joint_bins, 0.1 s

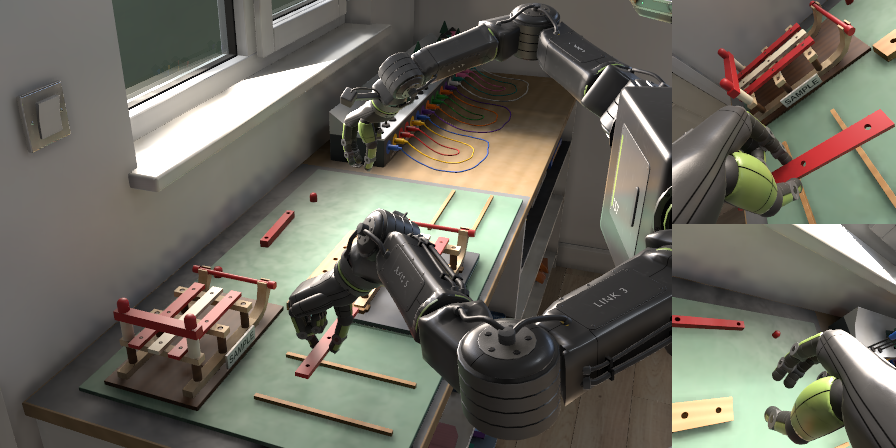R joints 120 61 -123 104 -116 81 -86, 513 -398 186, 0 0 -100, 65 -76 0, 27, tips 15 26 124, 24 68 125, 6 68 125, -10 40 66, -21 39 60. L joints 80 41 -86 109 51 -69 59, 517 109 112, -1 0 -100, -97 25 1, 7, tips 15 -30 124, 16 -60 125, 7 -44 63, -10 -41 57, -21 -40 52. Torso joints 334. Base. Camera 367 988 763, 13 -88 -46, -99 -13 -2

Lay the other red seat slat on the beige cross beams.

128 128 128 128 128 128 128 72 128 128 128 128 128 128 128 128 128 128 128 128 128 128 128 128 127 128 128 128 127 129 0 128 128 128 128 128 128 128 128 128 128 128 128 128 128 128 128 128 128 128
